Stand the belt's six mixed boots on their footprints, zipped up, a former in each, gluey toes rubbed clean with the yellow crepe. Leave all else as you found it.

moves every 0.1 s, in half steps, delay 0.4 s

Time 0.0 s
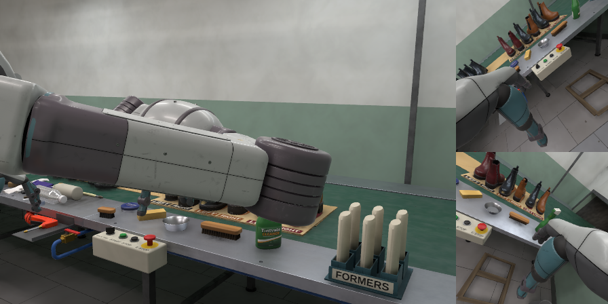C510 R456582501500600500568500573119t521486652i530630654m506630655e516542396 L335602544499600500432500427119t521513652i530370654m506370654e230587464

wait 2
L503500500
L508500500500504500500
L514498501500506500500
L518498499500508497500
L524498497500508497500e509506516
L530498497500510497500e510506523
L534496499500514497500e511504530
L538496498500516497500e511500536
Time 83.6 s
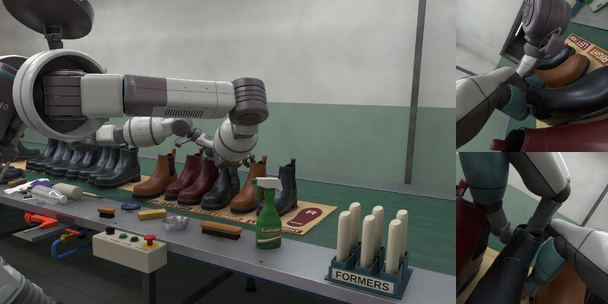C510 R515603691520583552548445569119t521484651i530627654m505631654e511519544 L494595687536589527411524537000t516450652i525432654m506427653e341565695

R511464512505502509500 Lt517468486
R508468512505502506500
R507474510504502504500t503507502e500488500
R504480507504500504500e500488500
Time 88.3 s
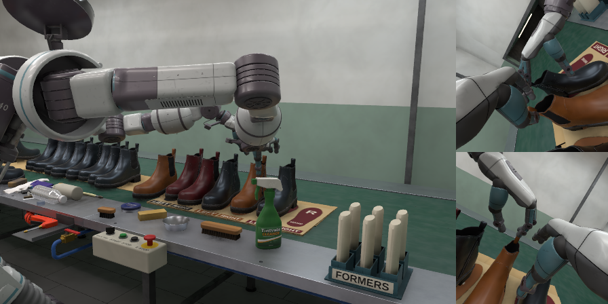C510 R537586658519583552546446570119t521486652i530628654m506631654e514508507 L525579677535590527410524537029t521467654i529418655m506417655e373556688

R509552519499504496500e500534535 L500530500t500494500i500506500m500501500
R509552519499504496500e498532534 L499524501t500494500i500506500
R508540517e499526531 L500508503t500494499i500507499
R504532510499502496500e499520520 Lt500494499i500507499
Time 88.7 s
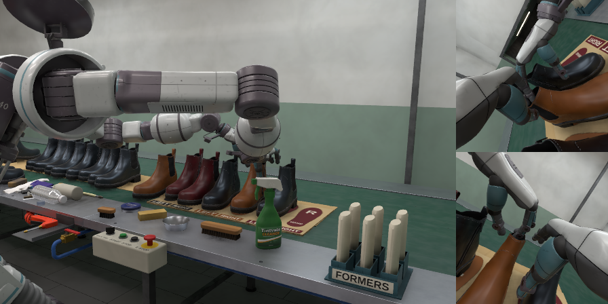C510 R539596663523583550546445570119t521486652i530628654m506631654e515514514 L525590677536589527411525537016t521461654i529426655m506423655e371561686

R501516504 Lt500495499i500502499
Lt501495498i500505498m500504498
Lt502482494i500513495m500507497
Lt504471488i499521491m500511496
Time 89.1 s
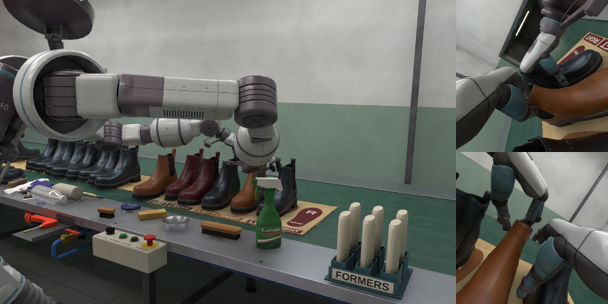C510 R541605666526583549546445569119t521486652i530628654m506631654e514520520 L525594677536589527411525537007t521454653i530432655m506422655e371563686

Lt504471487
Lt504477491i500516493m500507497
R500500500 Lt505474489i501518492m501508497
L500494497t506471487i501520491m501509496
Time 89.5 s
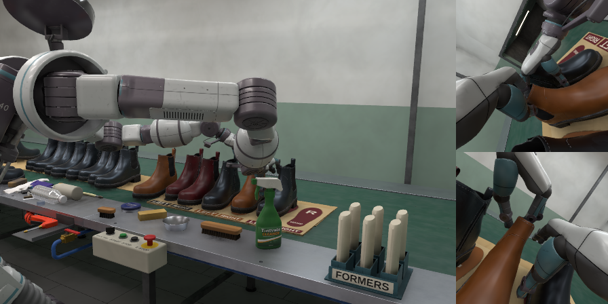C510 R541606666527583549546444569119t521486652i530628654m506631654e514520520 L525594678536589527411525537003t521452653i529433654m506425654e371563686

L500496497t505470486i499521490
hold
hold
R505520514500498500500 Lt504473489i491517492
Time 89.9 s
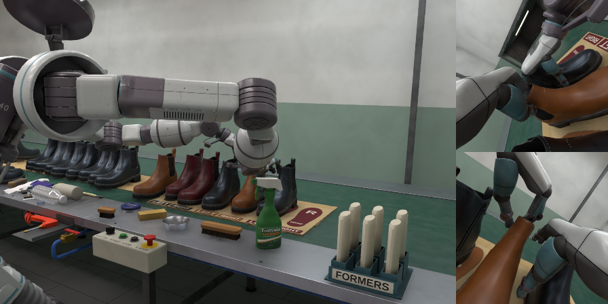C510 R541606666527583549546444569119t521486652i530628654m506631654e514520520 L525594678536589527411525537002t520452653i529433654m506425654e371563686

R509542530501496501500 Lt504469486i490519491m500509496
R511554542501496501500e491544541 L500504500t505472488i492518491
R511548542500496500500 L500506503t507471487i496520490
R508530536 L499508501t508477491i497516492m500507497
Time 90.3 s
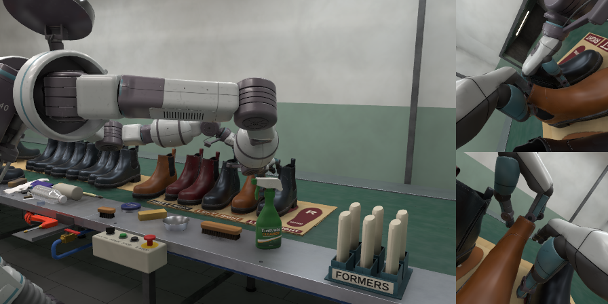C510 R542607667527583549546444569119t521486652i530628654m506631654e514521521 L525593677536589527410525537002t521452652i537435654m507425654e371563686

R503516527500498500500 L497510500t508479493i499515494m500506498
R502494523 L499508499t510478492
R501488516501500501500 Lt511475490i500518492m500507497
R499480514t503500500 Lt511472488i499521490m500509496
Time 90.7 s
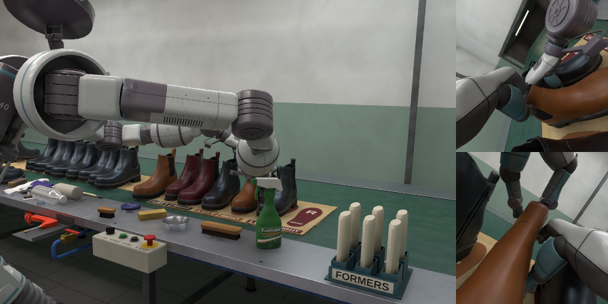C510 R544617675525583550544445571119t521486652i530628654m506631654e513529530 L525595678536589527411525537001t517451652i529433654m506426654e371563686

R499476514t504502501 L500508497t511470487i498522490
R498472515501502501500e501476510
R497470514503502503500t505505502e501474510 Lt512470486
R498464515501502504500t506506502
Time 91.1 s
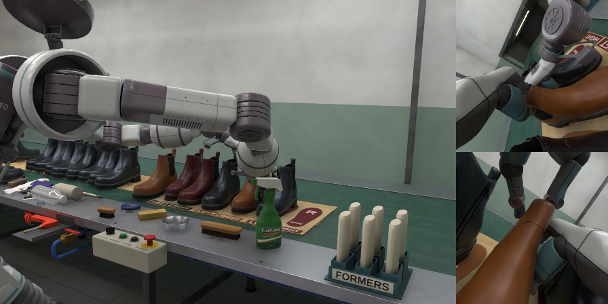C510 R544615679524583550544444571119t518483651i530628654m506631654e512530532 L525595678536589527411525537001t518451652i531434654m506426654e371563686

R504462516503502506500t508507503 Li494522489
R506460516503502506500t508507503
R506458516504502507500
R508454517505502509500t506509503
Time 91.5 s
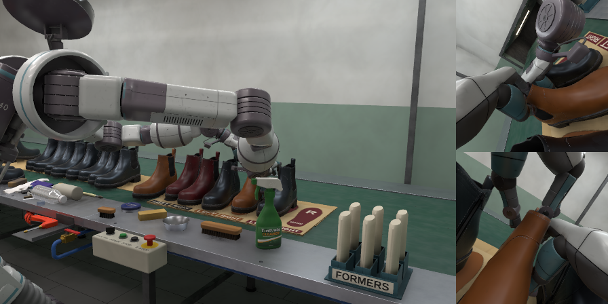C510 R544610681523583551544444570119t518483650i530628654m506631654e513526533 L525594678536589527410525536001t520451652i535434654m506426654e371563686

R508456517507502510500t506509503 Lt512470487
R508458517507502510500t506509503e500480500
R509460516507502510500e500480503
R508462517505500509500e500482506 Lt513470486
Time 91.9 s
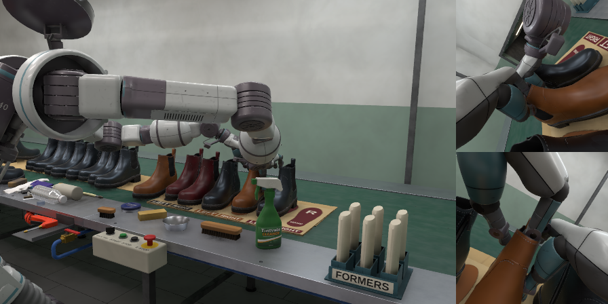C510 R546602683519583553547445569119t521483651i530628654m506631654e513522533 L525595678536589527410525537001t519451652i532434654m506426654e371563686

R508464515505502509500t505508502e500486503
R506470513504502507500e500488503
R505476512505502506500e500490506
R502486509e500494506 Lt514470486i496523488
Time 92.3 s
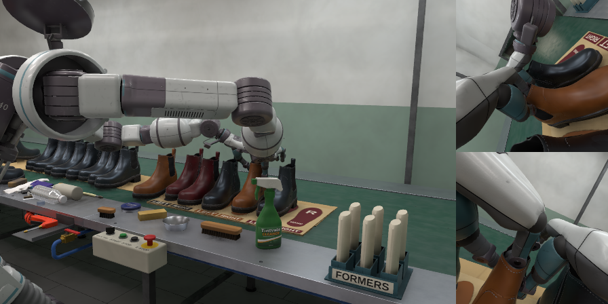C510 R547594686514582556550445567119t522485651i530628654m506631654e513519533 L525595678536589527410525537001t519451652i532434654m506426654e371563686

R501488507e500496506
Rt505508502e500496506
Rt504509502
hold
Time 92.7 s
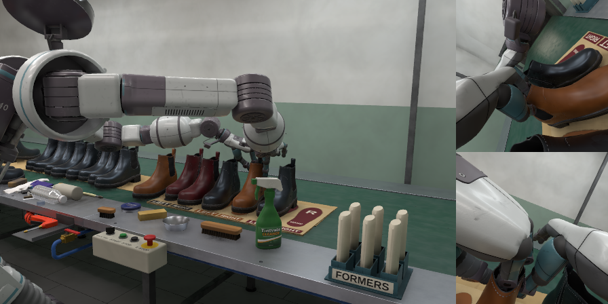C510 R548590687511581558552445566119t522486651i530628654m506631654e513517533 L525595678536589528410525537001t519451652i532434654m506426654e371563686

R500494503t504508502 Lt512477491i497518492m500506498
R505494493t504506501 L502506493t504492498i499506498m500502499
R509494483t503504500 L502502493t500501500i501500500m500499500
R507490469t503503500 L500498494i501500500
R502486458t502502501 L500496497t501500500i501499500m500499500
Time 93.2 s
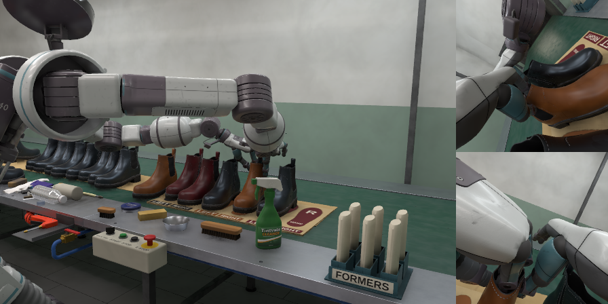C510 R548590687511580558552445566119t522487651i530628654m506631654e513517533 L525595678536589528410525537001t519451652i531433654m506426654e371563686

R490480450t498497500 L500492497t501500500m500499500
R475476449t496496500 L500484497t501502500i500497500m500497500
R451478461t496496499 L500462497t502508500i500490500m500493500
R432480478499500499500t498497500e500462479 L496440501t503513500i500482500m500490500
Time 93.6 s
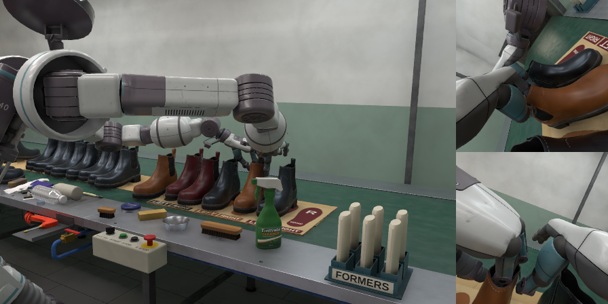C510 R549588682511580559553445565117t526491652i530628654m506631654e514516527 L525594678536589527410525537005t518454652i532432655m506425654e371563686

R419486500497500497500e498466507 L480420513t502514500i498486499m500489500
R413488523497498497500e497474527 L456416529t501509501i498492500
R408502535496498498500e495482542 L423448552t500504501i498499500m500497501e429476543
R403506542494498497500e493484555 L399464570m499495501e400480545
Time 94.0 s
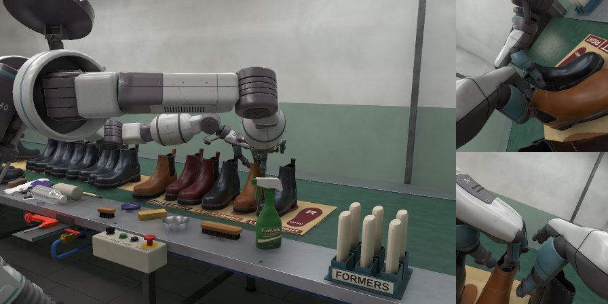C510 R540584673512580558553445565119t522487652i530628654m505631654e514511518 L525587677536589527411525537020t520461653i532422655m506418654e371560687

R400514542495498494500e491490562 L386476580m498493501e382488540
R399512541i501496501e490496563 L382490581m498492501e381496533
R406498542500500494500i501500500e489492565 L380500579m500498500e378494527
R410496541499500496500i500502499e486490564 L380502579m500502500e379492521
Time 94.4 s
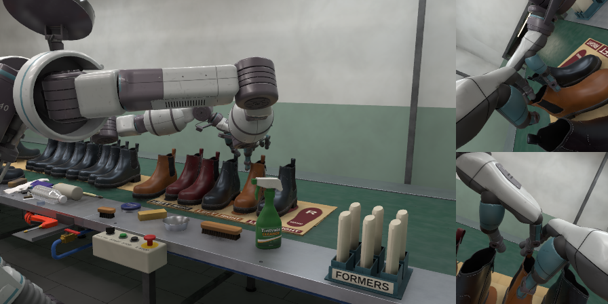C510 R523580680513581557552446566119t522486652i529632653m506631654e514505525 L511577687536589528411524538034t521470653i530415655m507417654e358555695

R409496542496498496500e483490567 L379500578m500504500e382488516
R409498542e480492570 L380502577m500504500e385486510
R407498541499500496500e478494571 L389500574e395484504
R409498540499500496500e475496571 L401500566e408484500
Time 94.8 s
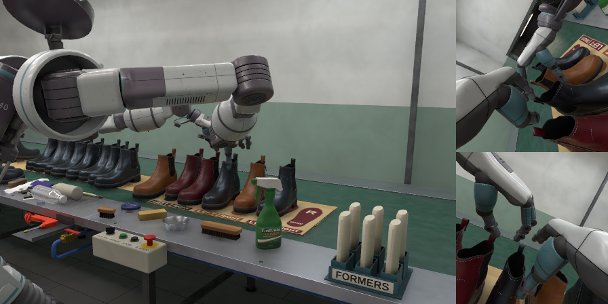C510 R504581688515581556550445567119t520486652i530625655m506631654e512504538 L487575703537589528411525537037t521470654i530415655m506411655e334553701

R418500537t503501500e473496571 L418500553
R428502533499500499500e476498560 L436504542
R438498530500500497500e476500554 L456500529
R448498523500500497500e478502547 L472500520
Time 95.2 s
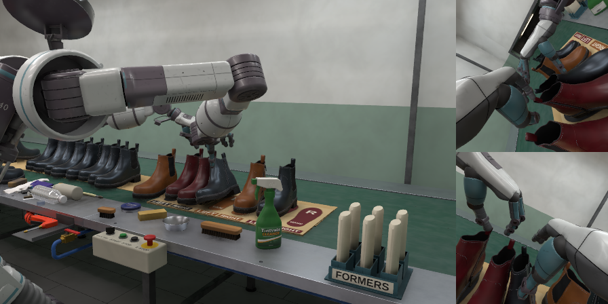C510 R485581696517582555548445568119t520485651i530624655m506631654e507502553 L464574718537589528411525537035t521470654i530415655m506414655e312550703

R458498519499500499500e483498535 L487498509
R465500515499500499500t499499500e484500530
R474500513e486500526
R481500509
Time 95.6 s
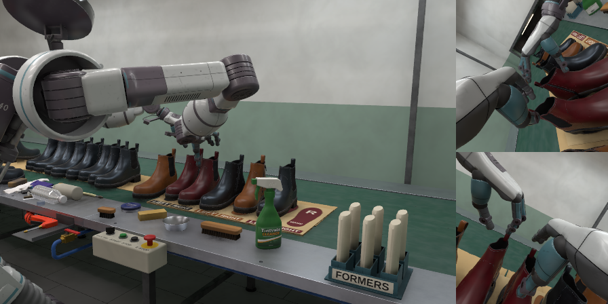C510 R472581703518582554547444569119t522487651i530624655m506631654e503502564 L454575725537589527411525537035t521470654i530415655m506415655e303549702

R491496505
R496500501
hold
hold
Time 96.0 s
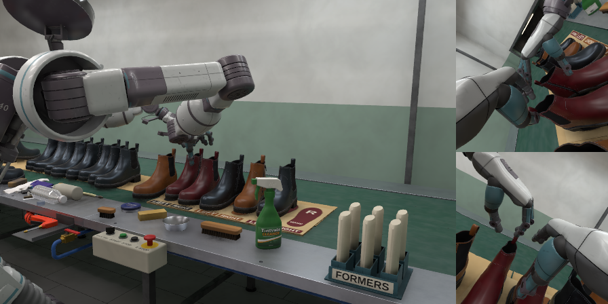C510 R466581705519582554546445569119t521486651i530624655m506631654e500502569 L453575726536589527411525537035t521470654i530415655m506415655e302549702

hold
hold
L500502500
L499502501
hold
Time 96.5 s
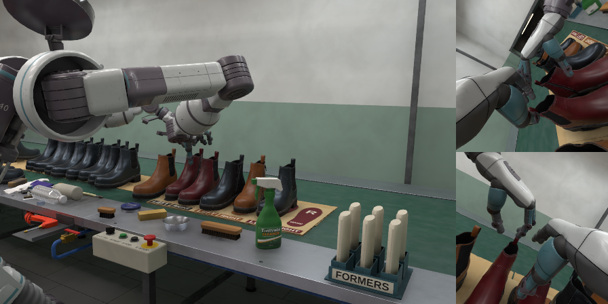C510 R465581705519582554546445569119t521486651i530624655m506631654e500502569 L453575726536589527411525537035t521470654i530415655m506415655e302549702

hold
L500502500
hold
hold
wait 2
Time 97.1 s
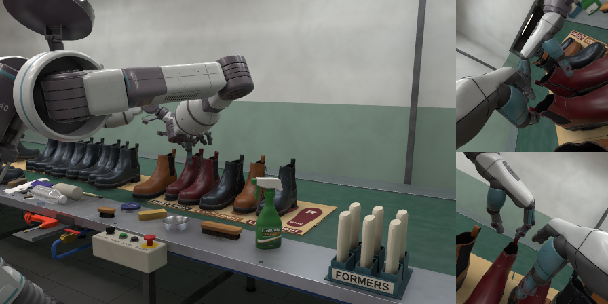C510 R465581705519582554546445569119t521486651i530624655m506631654e500502569 L453575726536589527411525537035t521470654i530415655m506415655e302549702

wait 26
R501520507499500499500 L501520499t500497500i500503500m500503500
R504542516497498497500e492524518 L501542499t500494500i500505500m500505500
R505558520497498494500e489530524 L501562501i500505500m500505500
R506556522497498494500e488532525 L500562503t500495500i500505500m500505500
R502558520e488536525 L500560500500498500500t500495500i500505500m500505500
R505556520499500496500e486536526 L501546499t500495500i500505500m500505500
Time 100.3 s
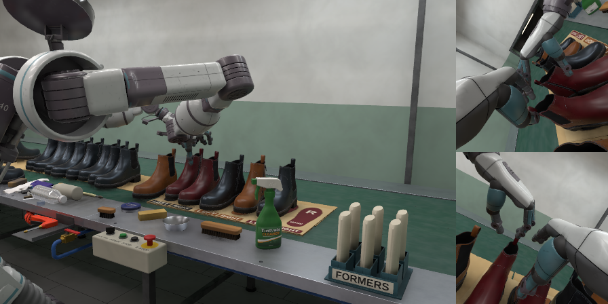C510 R465583706519583553546445570119t521486651i530624655m506631654e500505571 L453578725536589527411525537032t521468654i530417655m506416655e302551702

R503552519499498496500e486534523 L501530499t500495500i500506500m500505500
R503552519497498494500e486534521 L497526500t500495500i500506500m500501500
R506542516e489528515 Lt500495500i500505500m500500499
R502530511 Lt500495500i500506500
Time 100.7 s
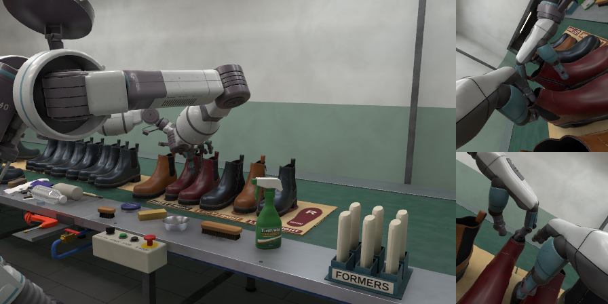C510 R466595711521583552544445571119t521486651i530624655m506631654e497511577 L454590726536589528410525537019t521462654i530423655m506422655e302555700

R501516504499500499500 Lt500495500i500506500
L500498500t500495500i500503500
Lt500498499i500503499
Lt501487495i500510496m500505498
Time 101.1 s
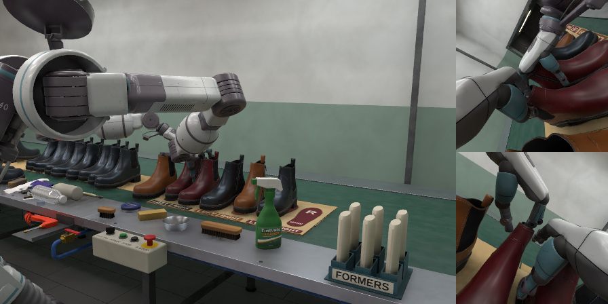C510 R468605714523583551541444572119t521486651i530624655m506631654e495518580 L454594725536589528410525537010t521456654i530430655m506422655e302556700

Lt503476490i499517492m501509496
Lt503473488i499519491m501509496
Lt503477491i499517493m501507497
Lt504474489i499519492m500508497
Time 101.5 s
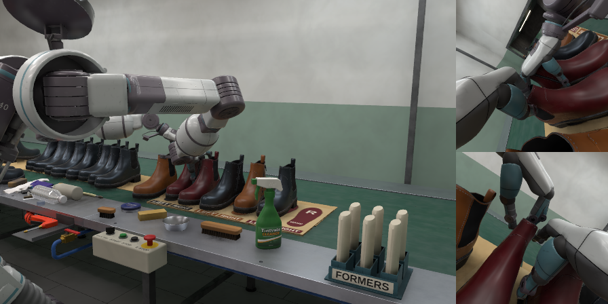C510 R468606715524583550541444572119t521486651i530624655m506631654e494518581 L454594725536589528410525537006t521453654i530432655m506422655e302556700

Lt504471488i499521491m500509497
Lt505469486i500523489m500510496
R501506504
R508526517501502501500 Lt507469486
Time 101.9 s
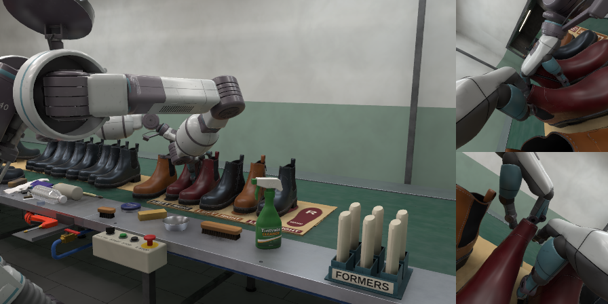C510 R468606715524583550541444572119t521486651i530624655m506631654e494518581 L454594726536589528410525537002t521451653i529433655m506424654e302556700

R514544528501506501500e482538522 L500500500
R517552533501508501500e479554522 L500506500
R514540536e484568512 L500508500
R511528530e492564500 L499510499
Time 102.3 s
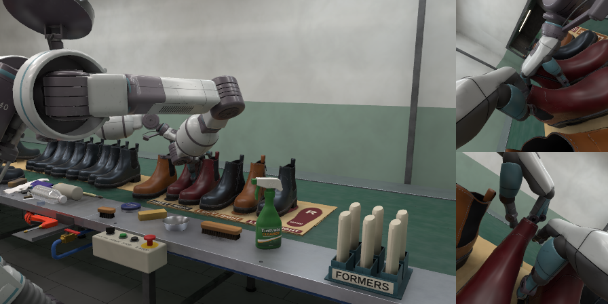C510 R468608716523583551541444572119t521486651i530624655m506631654e494520581 L454593725536589528410525537001t520451652i528434655m506425654e302556700

R507510526t502501500e493542501 L499512499
R502494520501502501500e494524503
R499486517e499514499
R498478513t503501501e500502500
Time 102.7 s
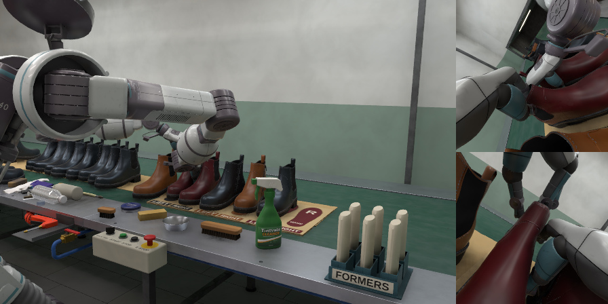C510 R472616723525583550544445571119t520486651i530624655m506631654e491532584 L454594726536589528410525537001t520450652i528434655m506425654e302556700

R498474513501500501500t505501501e500492503
R498470513503500503500t506503501e498486507 L500512497
R499470514t507505501e498486507
R499466514504502504500t508506502e500484503 Lt508470486
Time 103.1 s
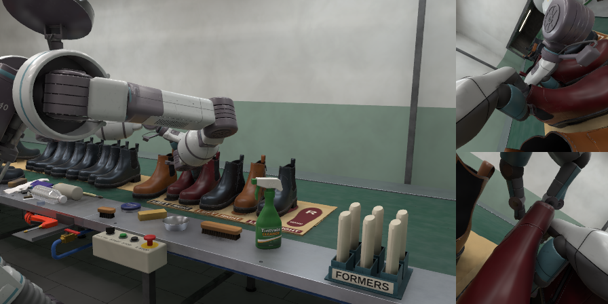C510 R472615726525583549545445570119t518484650i530624655m506631654e490535584 L454594726536589528410525537001t519450652i528434655m506425653e302556700

R502464514504502507500
R504460516504502507500t508505502
R506456516504502507500t506507502
R506454516505502509500e506480497
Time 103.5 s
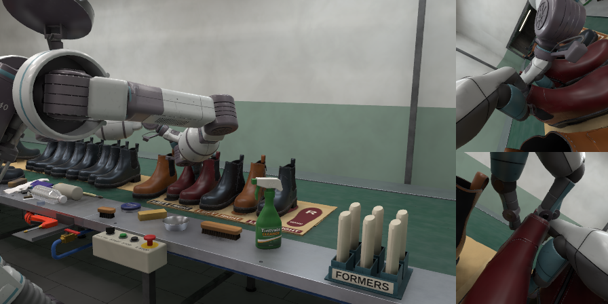C510 R473609728523583551545445570119t520485651i530624655m506631654e490532584 L454594726536589528410525537001t519450652i528434655m506425654e302556700

R509454516507502510500t506506501e506480497
R508458515507502510500t506504501e506484495
R508460515507502510500e504486496
R508462515505502509500t507503501
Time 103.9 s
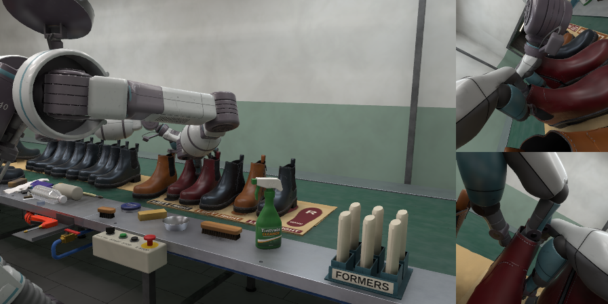C510 R474601730519582553548445568119t521487651i530624655m506631654e492529583 L454594726536589528410525536001t520450652i528434654m506425653e301556700

R506464513505502509500t506504501
R505470512504502507500
R502478509503500506500
R501486507 Lt509470486m500508497
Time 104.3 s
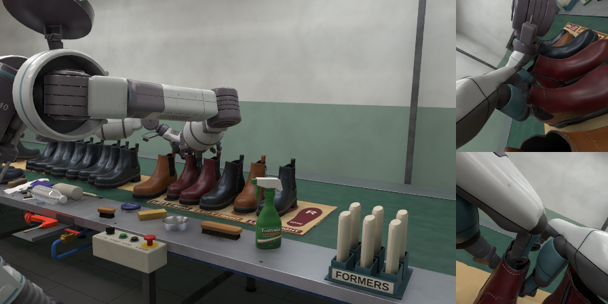C510 R475593733514581556551445566119t522488651i530624655m506631654e493526582 L453594726536589528410525536001t519450652i528434654m506425653e301556700

Rt505503501 L502512496
hold
hold
Rt505503500
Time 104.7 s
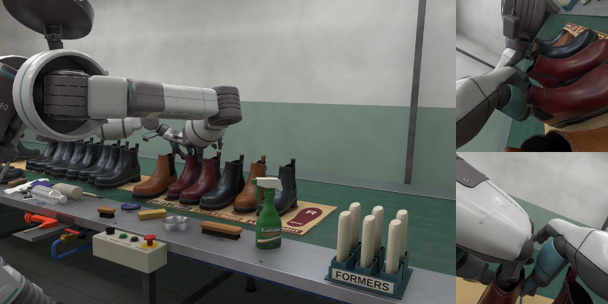C510 R476590734511581558553446566118t523489652i530624655m506631654e494525581 L453594726536589528410525536001t520450652i528434655m506425653e301556700

R503494500t501508503i500501499m500497500 Lt506480492i501516493m500505498
R508494490t500507502i500498499m500493500 L500508494t501495499i500504499m500501500
R510494478t500507502i500495499m500490500e514492482 L502504496t500501500i499500500m500499500
R509492465t500504501i500494499m500489500e518486475 L502502496i499499500
R501488456i500492499m500489500e521484470 L500498497t501501500m500499500
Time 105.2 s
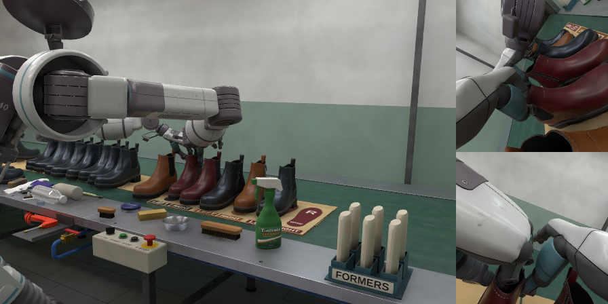C510 R476589734511581558553446565119t522487651i530623655m506630654e494525581 L454594726536589528410525536001t520451652i528433655m505425653e302556700

R493480447499500501500i500491500m500489500e526476460 L499494499i500499500m500499500
R487472444493496501500i500490500m500489500e526462460 L500484500t501502500i500497500m500496500
R490462447483490499500i500490500m500489500e521432464 L500460500t502509500i500489499m500492500
R494462454473482500500i500489500m500489500e514404471 L500436497499498501500t502515500i501485499m500489501
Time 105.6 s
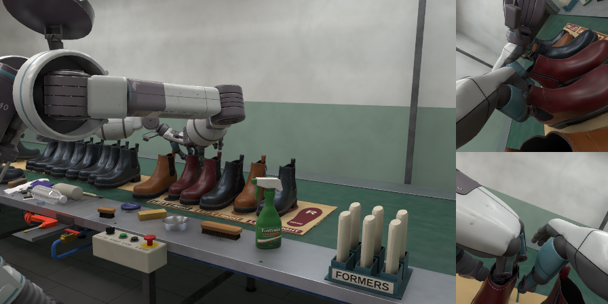C510 R477587728511581558553446565103t521493653i530616655m506617654e497523576 L454594726536589528410525537005t519453653i528432655m505424654e302556700

R500462467466476498500i500489500m500489500e499380487 L502412493496492504500t502515501i502486500m500488501
R504466478462474500500i500489500m500489500e481368506 L505410487491482508500t501512500i502488500m500488500
R506468489462476500500i500489500m500489500e464364520 L509428481485470513500t500510500i501490500m500488500e512474510
R507468496465478500500i500489500m500489500e448366532 L513456472478460517500t500511500i500489500m500489500e539474513
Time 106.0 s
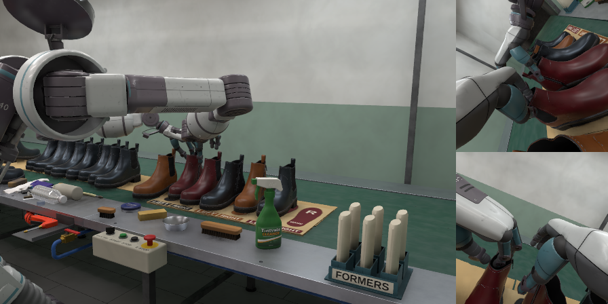C510 R475581717508586550549453573090t521492653i529603655m506603654e501511568 L454586725536589528410525536022t521461653i528422654m505416654e302553701

R509474498467478500500t500509501i500497499m501500500e446390533 L513474469478456517500t500512500i500489500m500489500
R510472499472480499500t500502500i500499500m500500501e456424526 L513474472481458515500t500512500i500489500m500489500
R509478498472482499500t500503500i500498500m500498500e476470519 L511480471482460513500t500511500i500489500m501489500
R506480497470480497500t500503499e495510513 L510488466483456505500t500511500i500489500m501489500
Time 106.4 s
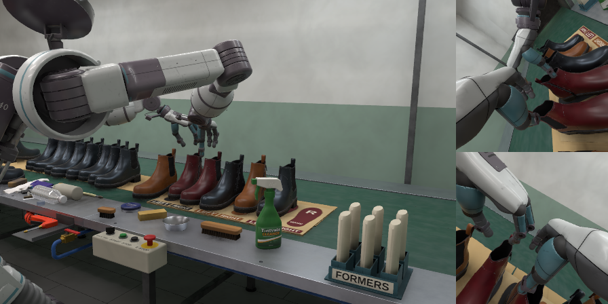C510 R475576712502596527534474590076t521492653i529589655m506589654e496485571 L454572721523594524403519516051t521476653i530408654m505401654e307547704

R506480495469476499500t500508500m500496500 L510494464485452498500t500511500i500489500m500488500
R503484492469472496500t500510500 L509508459491448490500t500512500i500489500m500485499
R505480490472466493500t500511500 L509518457497446479500t500512500i500489500m500483499
R503486486476460492500t500511500 L504532453504448469500t500512500i500489500m500482498
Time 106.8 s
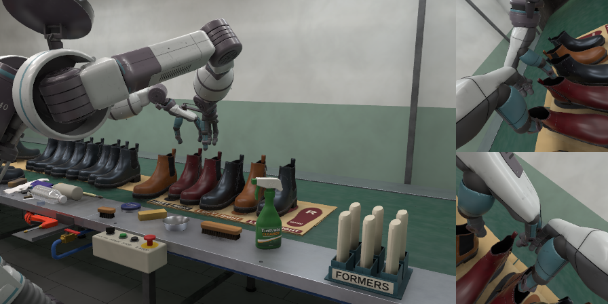C510 R477571711500600507520493598068t521497653i529586655m506587654e490476575 L456568715509598516402511483079t521490653i530393654m506388655e315544705

R505488482482456492500t500511500 L501542456510452461500t500511500i500493501m500486499
R507494480495456491500t500511500e515524489 L502542458515456460500t500509498i500496500m500497500
R510502478509458492500t500512500e528522466 L503542462514462462500i500495499m500505501
R510508475520460492500t500512500e539526451 L504536466513468469500t500503499m500507501
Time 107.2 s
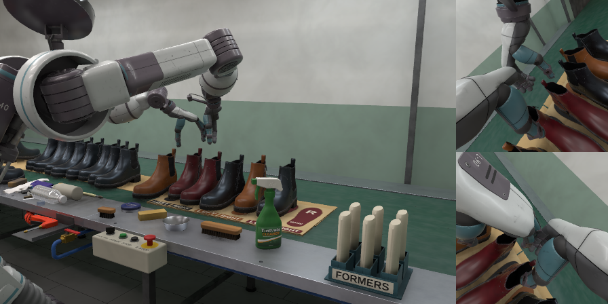C510 R478568708504599488497512599054t522510653i529585655m506585655e491483578 L457571706517597516418523448112t521505653i530379655m506369654e316552703

R510512475526462493500t500505500i500498500m500499500 L503532473511474476500
R508516476529464496500t501515497i500490498m500495498 L502522479511480482500
R507518478530464497500t500501500i500501500m500501500 L501516486508486488500
R508518479530468497500t499502500m500502500 L500512492505492493500
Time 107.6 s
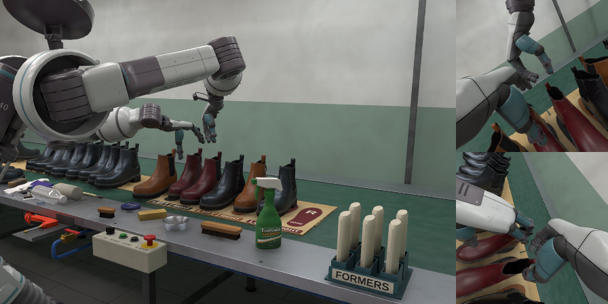C510 R480567704514599495468510594040t522524653i529585654m506585655e496489572 L458579700535588531445546430119t521514651i530371654m506368654e315568696

R507518480530470497500t499498501m500503501
R506516483526474498500e526566449 L500504500500500500500
R506514486521478500500e519560458
R506510489518482499500
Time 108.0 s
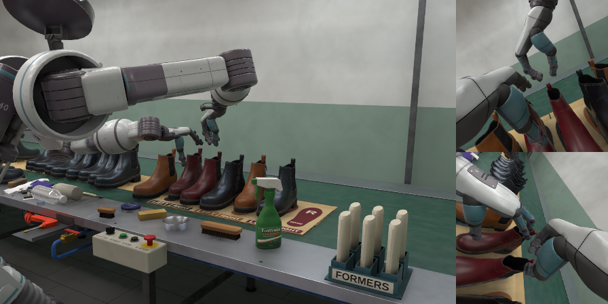C510 R481570700516597519445492583033t522530653i529583654m506585654e505500559 L459581697541583539458555427119t521514651i530370654m506369654e317576692

R503512492514486501500 L500500500
R502510493511488501500
R502506496508492500500
R502504496506494500500
